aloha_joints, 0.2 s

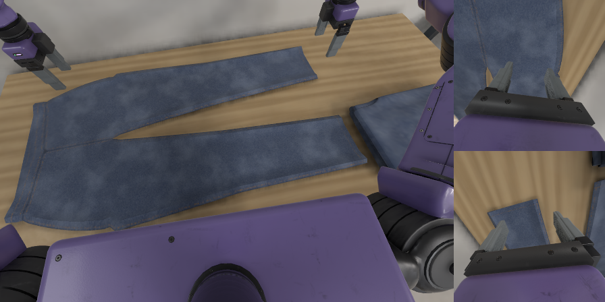R joints 124 33 33 56 -22 -96 -56, 627 -412 940, 0 -10 -99, -100 0 0, 94. L joints 129 40 33 65 -23 -95 -55, 600 406 941, 0 0 -100, 100 0 0, 66. Torso joints 653. Base. Head -9 66. Camera 111 -10 1345, 40 -6 -91, -15 -99 0
[2.254, 0.701, 0.576, 1.141, -0.395, -1.653, -0.959, 0.70, 2.162, 0.578, 0.571, 0.970, -0.392, -1.682, -0.977, 1.00, 0.653, 0.000, 0.000, 0.000, -0.150, 1.150]

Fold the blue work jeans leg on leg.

[2.268, 0.709, 0.573, 1.159, -0.401, -1.650, -0.954, 0.70, 2.177, 0.587, 0.567, 0.992, -0.399, -1.676, -0.972, 1.00, 0.653, 0.045, 0.001, 0.046, -0.150, 1.150]
